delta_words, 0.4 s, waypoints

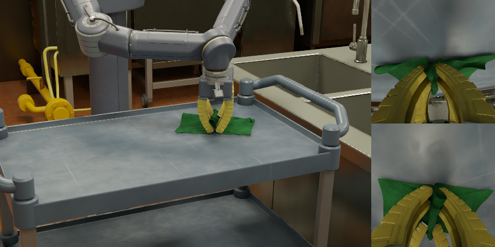R 87 626 1627, 1 100 0, -100 0 8, 3. L 93 615 1697, -5 84 -54, 100 0 -10, 4. Camera 1466, 0 35 94, 100 -1 0

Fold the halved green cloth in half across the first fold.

R left 1 down 4 tipaway 0 open 2 L down 4 tipaway 0 open 1
